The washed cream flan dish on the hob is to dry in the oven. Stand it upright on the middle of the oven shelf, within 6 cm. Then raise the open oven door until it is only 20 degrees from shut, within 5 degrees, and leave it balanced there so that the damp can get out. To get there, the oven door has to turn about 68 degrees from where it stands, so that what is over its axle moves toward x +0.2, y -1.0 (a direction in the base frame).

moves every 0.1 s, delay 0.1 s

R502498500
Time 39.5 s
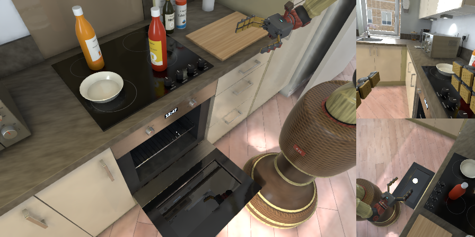C552 R565619438414507450449487585132e662529425

R502501500
R502506500e499508501
R501514499e500516500
R501521499e499522501
R502524499e497523504
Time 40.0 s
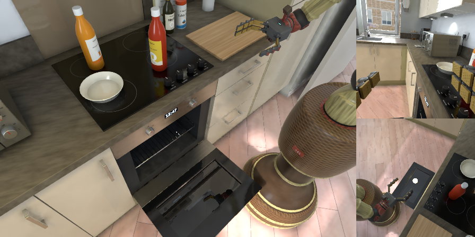C552 R565624438414507450449487585132e661532426

R502522500e498522503
R502521500e499522502
R502519500e500521500
R502518499e500521500
R501518500e500521500
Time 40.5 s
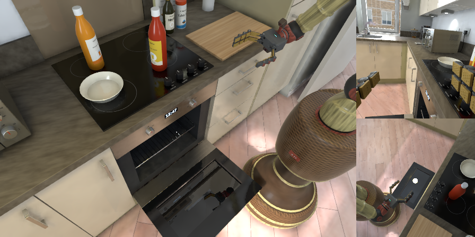C552 R565636438414507450449487585132e661544427

R501519500e500521500
R502519500e500521500
R502516499e501520498
R502511499e504517495
hold
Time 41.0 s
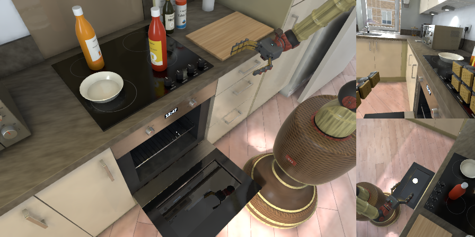C552 R565646438414507450449487585132e661555426

hold
hold
hold
hold
R490499498504499499460
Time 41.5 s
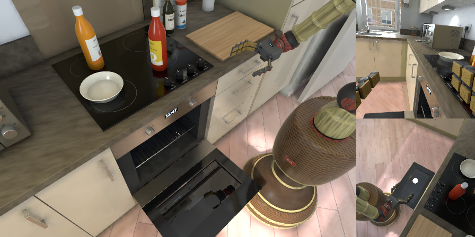C552 R565647438414507450449487585132e662557425

R477500496508499498460
R463501495512498496460
R455502494515498495500
R450501494517498495500
R449501493517499495460
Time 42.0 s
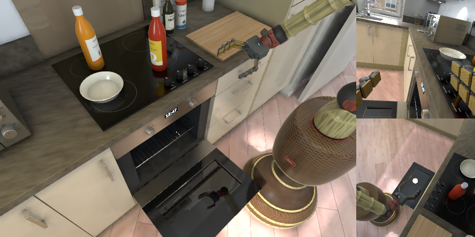C552 R546648436417524449444473579123e657556423

R448501493517499495460
R448501493518499495460
R448501494518499495460
R448500494518498496460
R448501494517498496460
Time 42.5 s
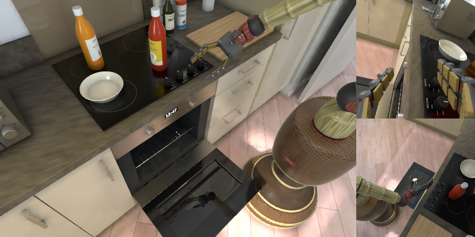C552 R518650433423546456438457565078e646558422

R448501493517498495460
R448500493517498495460
R448500493518498496463
R448501494518498496500
R448500493517498496500
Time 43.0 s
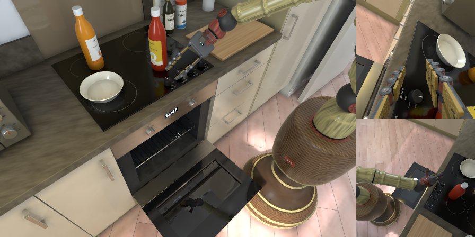C552 R493652431430563468430447549037e633561422

R448500493517498496500
R448502494517498496500
R449505495517497495500
R451509497517497495500
R453512499516498496500
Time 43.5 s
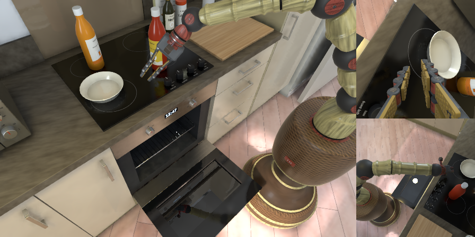C552 R466654429439578485422444528023e611572419

R457515500515498496500
R461517501514498496500
R465518502513498496500
R473516503510499498500
R481512502506499499500
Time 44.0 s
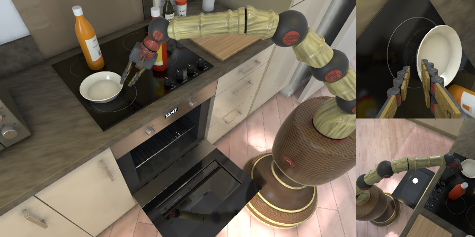C552 R443665430447585504416447510023e585598416

R491504501
hold
hold
R503499500
hold
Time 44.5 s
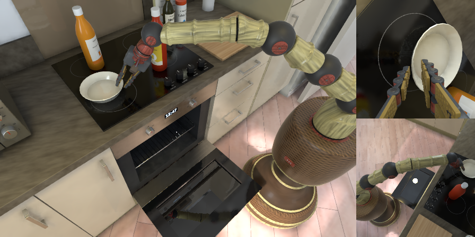C552 R440666431447585505416447509023e582602416

hold
hold
R503496500
hold
hold
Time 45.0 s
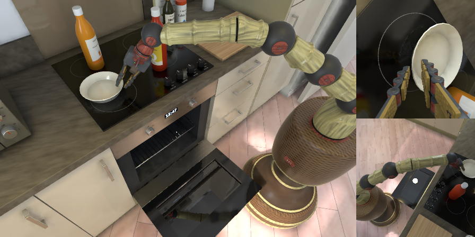C552 R440666431447585505416447509023e582602416

hold
hold
R499506501500501501500
R496514502
R494518502
R493515501
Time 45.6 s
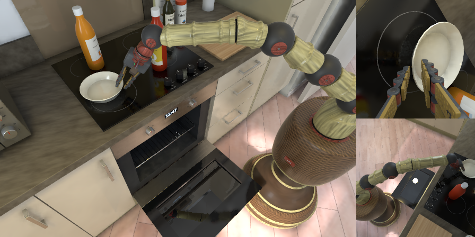C552 R439669431447584506416446509023e581604416

R494511500
R496508500
R499503500
R501500500
hold
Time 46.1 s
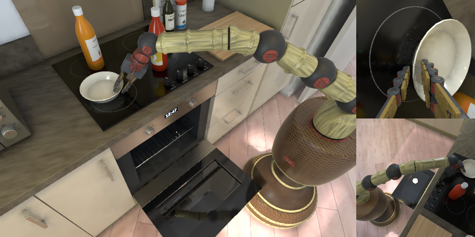C552 R435676432447584506416446509023e577611416

R502499500500500500477
hold
hold
hold
hold
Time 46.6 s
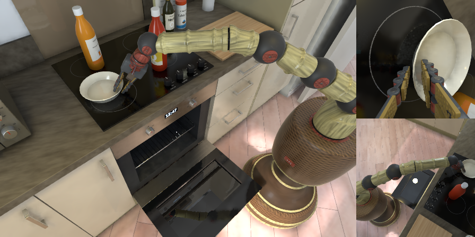C552 R435676432447584506416446509023e577611416

hold
hold
R503496499
hold
R503496499501500501500
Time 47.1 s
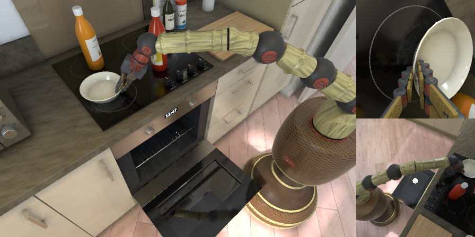C552 R435676432447585505416447510008e577611416

hold
hold
R502495500
R502490500
R503484500
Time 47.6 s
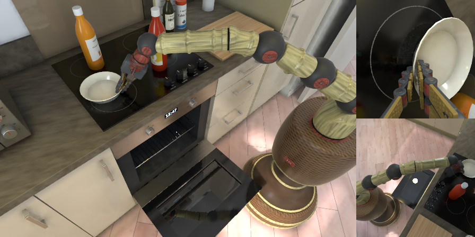C552 R436676432447585506416447509007e577611416

R508475499
R516470498
R524469497
R529473497
R529480497
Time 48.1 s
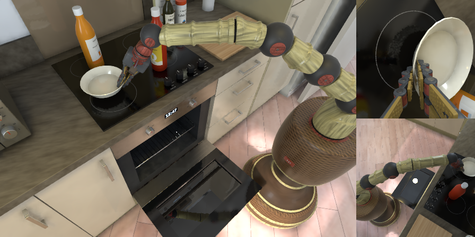C552 R441666431447585506416447509007e583601415

R525487498
R515493499
hold
R502498500
hold
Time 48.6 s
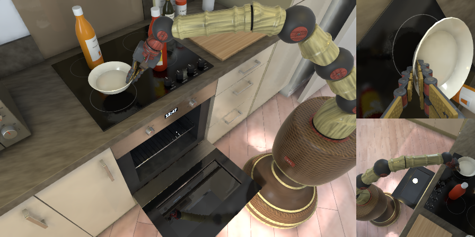C552 R450661430447585506416447509007e591590415

R504495499500500502500
R514495496
R527496492
R541496488500499501500
R550495485500498501500
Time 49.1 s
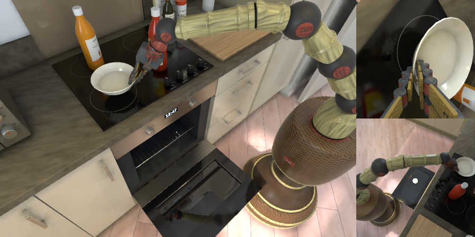C552 R457661428446584506416446509007e600581413

R555497484500498500500
R556498484
R555498484500498499500
R555498484
R555498484500498500500
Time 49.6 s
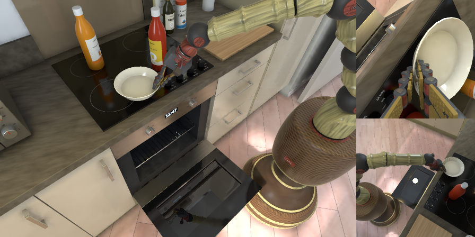C552 R482661420446584505416446507007e618567410

R555498484500498500500
R555498484500497499500
R555497483
R555498483500498500500
R556499484500497500500
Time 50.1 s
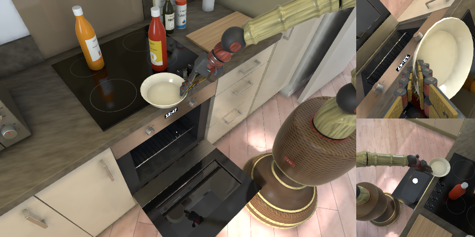C552 R513661411447585503415447503007e646555406

R556502485499496499500
R554506486499497499500
R551517488500498500500
R547526490500498500500
R539536493
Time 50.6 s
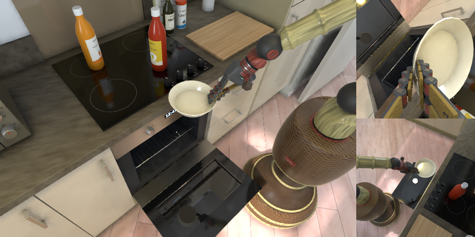C552 R538665404447585500415447499007e664552405

R531543497500499500500
R522550501
R514552504
R509553507500501500500
R507554508500502500500
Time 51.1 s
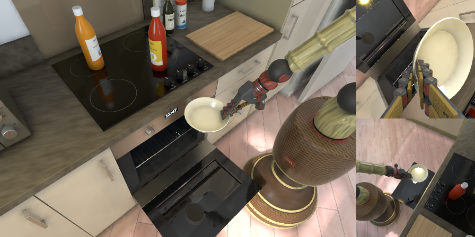C552 R552689402448585499415448498007e660554405

R506554508500502501500
R506554508500502501500
R506553508
R505553508500502501500
R503554509500503501500
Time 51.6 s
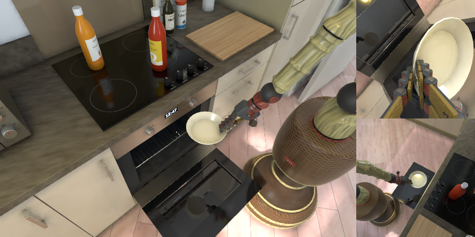C552 R555718406448586501414448500007e635564405

R500554511500503501500
R494552514500504501500
R489549517500506502500
R483546521500507502500
R479542523500508502500
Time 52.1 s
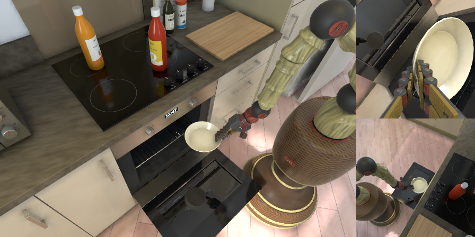C552 R553747412448586504415448506007e609585409

R474537525500509502500
R470533526500509503500
R467529527501509503500
R465526528501509502500
R464523528501509502500
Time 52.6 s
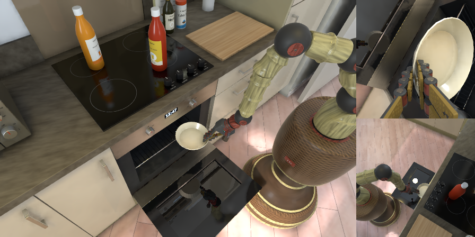C552 R538769427449585513418447521007e590609416

R464521528500508503500
R466521527501508503500
R466521526501508503500
R466520525501507503500
R466519525501506503500
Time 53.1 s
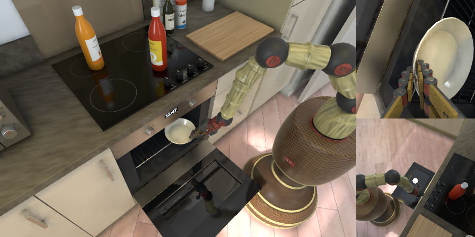C552 R522781439450584520421446531007e583621421

R466516522501504502500
R467514518500503502500
R471509514
R477506511
R487501506501501502500
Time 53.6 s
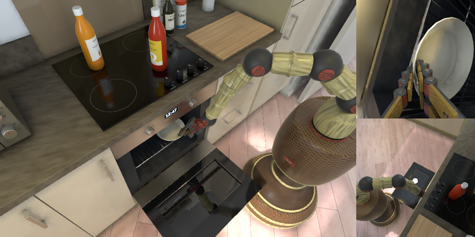C552 R506791450451584523424446537007e577635426

hold
R500496499501500502500
hold
hold
hold
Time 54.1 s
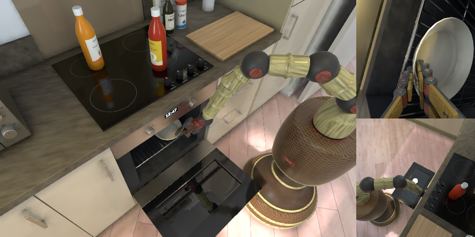C552 R502792452451584524425445537007e576638427

hold
R500496500
R500495500
hold
hold
hold
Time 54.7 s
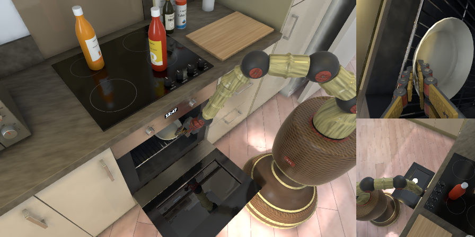C552 R502792452451584524425445537007e576637427

hold
R501499500
R501502500
R501503500
R501503499
R501502499
R501503499
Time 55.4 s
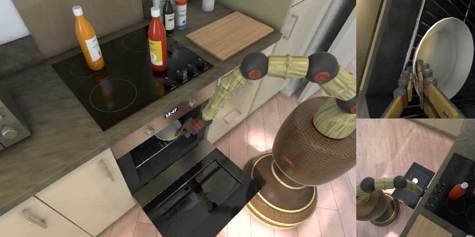C552 R502795452451584524425445537007e576640427

R501503500
R502497500
hold
hold
hold
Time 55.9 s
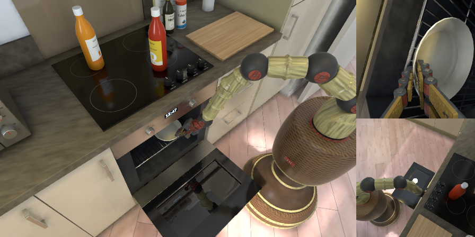C552 R502795452451584524425445537007e576640427

hold
hold
R501498500500500500513
hold
hold
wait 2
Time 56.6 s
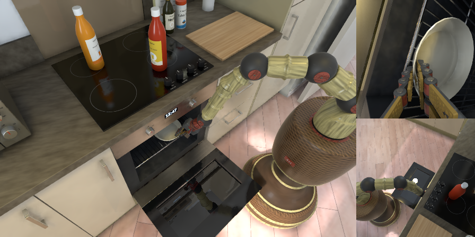C552 R502795452452584524424446537007e576640427

hold
hold
hold
R500498500
R497494501502500503500
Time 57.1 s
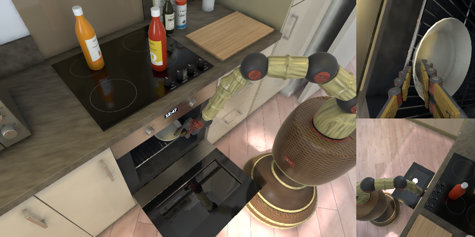C552 R502795452451584524425445537020e576640427

R493489503503500507500
R487490506504500510500
R478493510505500512500
R472497512506500513500
R470499513507500514500
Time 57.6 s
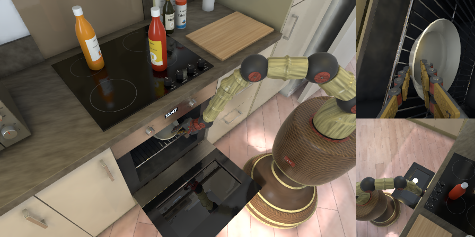C552 R496792454441576528432435533020e576643427

R469497514507500515500
R469497514507500515500
R469497514507500515500
R470498513507500515500
R472498512505500511500
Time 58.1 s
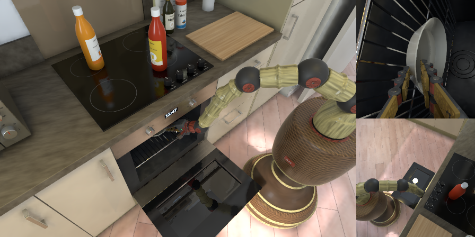C552 R480793462425555537450417524020e574659427

R476497510503500506500
R485496507
hold
R501498500500500501500
hold
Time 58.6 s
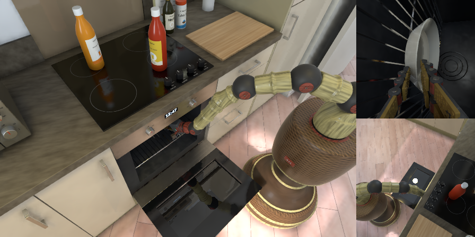C552 R469793466420545539459411520020e574669428

hold
hold
hold
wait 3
R512493495500500500506
R523489489500499500500
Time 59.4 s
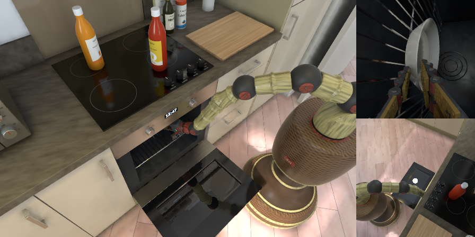C552 R470793466420545539460411520020e574670428

R534486484
R539487481500499500500
R543490479500499500500
R544493479500499500500
R546496479500499500500
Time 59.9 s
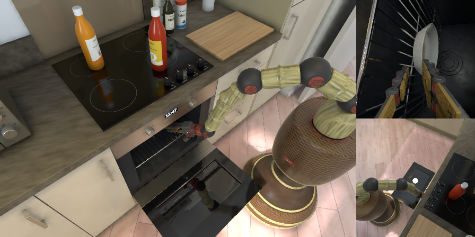C552 R491788456419545538459411519026e576656424

R546496478500498501540
R546496476500498501540
R546498474500499500540
R545500470500501500540
R543503465500502500540
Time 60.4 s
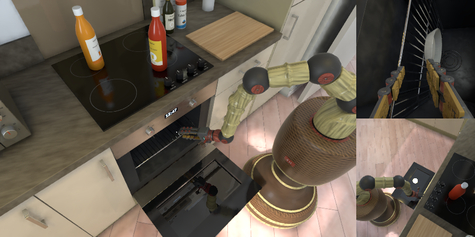C552 R514787443418545536459411519053e579652417

R540505461500503500537
R537508458500504499500
R533510455500505499500e502512443
R529513452500506499500e502514437
R525515450499507499500
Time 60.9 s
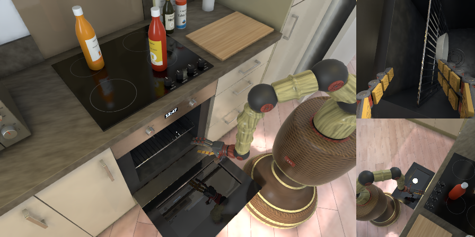C552 R532792421422546542459411522090e580656391

R524516450499507499500
R523515450499507499500
R523516450499507498500
R522516449499506498500
R522516449499506498500
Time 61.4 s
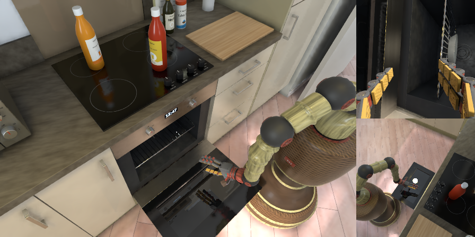C552 R543801395429549551461413528090e590663358

R522516450499506498500
R522516451499505498500
R522516451498505499500
R522516451498505499500
R521516451499505498500
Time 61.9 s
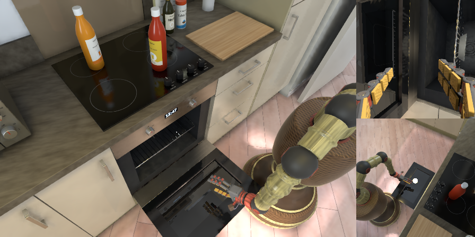C552 R554810369435550557462414533090e604671335

R521516452499505498500
R521516452498505498500
R521516451498505498500
R521515451498505498500
R521516453498505498500
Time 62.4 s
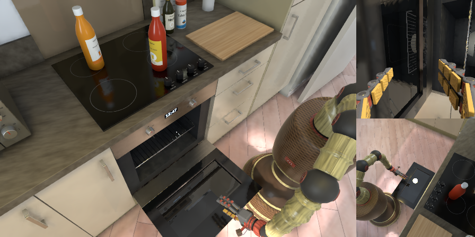C552 R565819343442553562464415538090e618681320

R519522457498504499500
R517529462499504499500
R512536474499503499500
R507539485
R503535495
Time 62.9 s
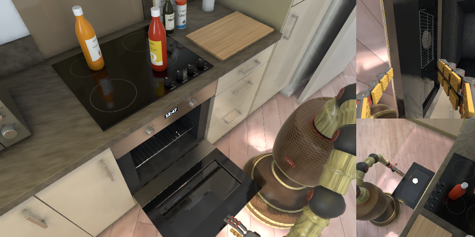C552 R572833326447554565465416541090e628696315

R501526499
R499513501
hold
hold
hold
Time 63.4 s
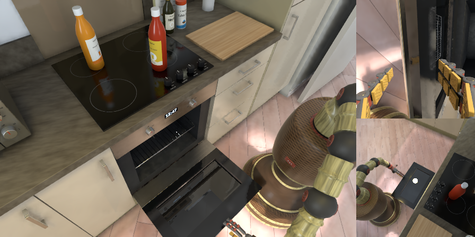C552 R572843325446554564465416542090e631710319

hold
hold
hold
R499499502
hold
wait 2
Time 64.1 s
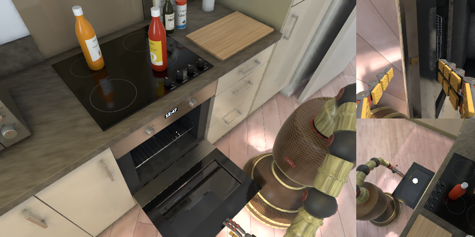C552 R572843325446554564465416542090e630710319

R493498508
R486498516500499500500
R482498521499499499500
R482494520
R485485516499499500500
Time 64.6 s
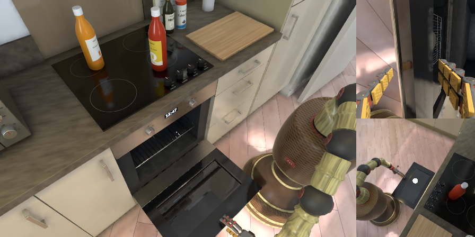C552 R566843331446555563464417542090e624707322

R490475512499499499497
R493466508498500499500
R493457508498501499493
R490453510498500499500
R489450511498500499492
